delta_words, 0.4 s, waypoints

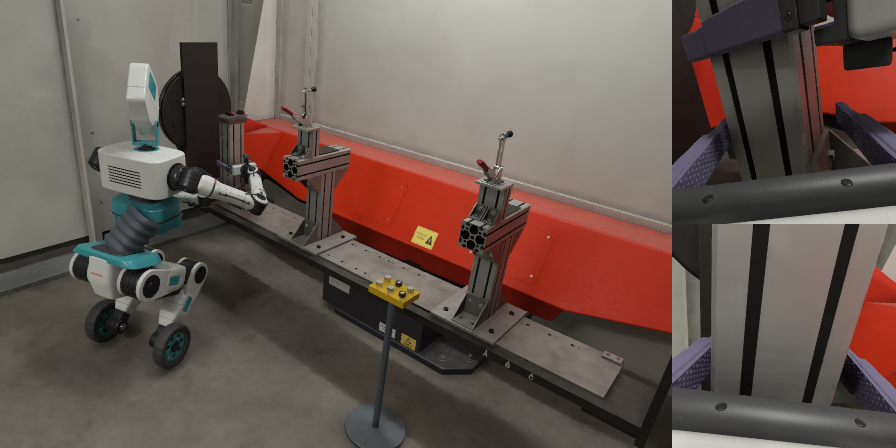R -503 822 2578, -61 1 79, 79 -1 61, 128. L -486 917 2526, 34 -7 94, 94 1 -34, 128. Base. Camera 1043, 3 41 91, 100 -7 0

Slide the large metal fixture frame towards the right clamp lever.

R left 17 up 1 near 9 ccw 9 L right 11 up 2 away 17 tipnear 1 cw 26 tipleft 1 B500500501
